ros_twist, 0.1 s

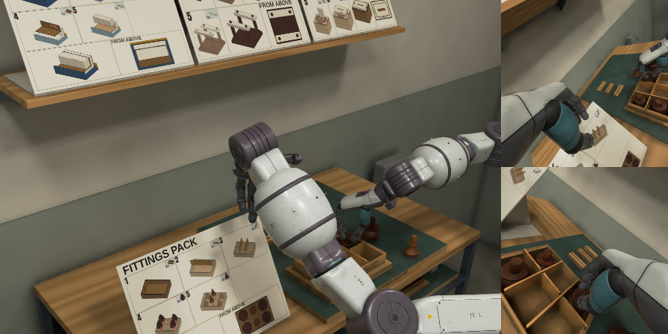R 721 239 103, 7 4 -100, 93 35 7, 12, tips 21 43 153, 30 73 154, 6 76 154. L 733 629 321, -1 0 -100, -87 50 1, 32, tips 22 -32 154, 30 -84 155, 6 -84 154. Base. Camera -192 1451 1026, 68 -60 -43, -65 -76 3

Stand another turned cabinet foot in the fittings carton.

right_twist: {linear: {x: -0.001, y: 0.004, z: -0.016}, angular: {x: 0.00, y: 0.00, z: 0.00}}
right_gripper: {position: 0.000}
right_thumb: {thumb_x: 0.010, thumb_y: 0.020, thumb_z: 0.007}
right_index: {index_x: 0.000, index_y: 0.000, index_z: 0.000}
right_middle: {middle_x: 0.000, middle_y: 0.000, middle_z: 0.000}
left_twist: {linear: {x: 0.000, y: 0.000, z: 0.000}, angular: {x: 0.00, y: 0.00, z: 0.00}}
left_gripper: {position: 0.032}
left_thumb: {thumb_x: 0.000, thumb_y: 0.000, thumb_z: 0.000}
left_index: {index_x: 0.000, index_y: 0.000, index_z: 0.000}
left_middle: {middle_x: 0.000, middle_y: 0.000, middle_z: 0.000}
cmd_vel: {linear: {x: 0.000, y: 0.000}, angular: {z: 0.00}}
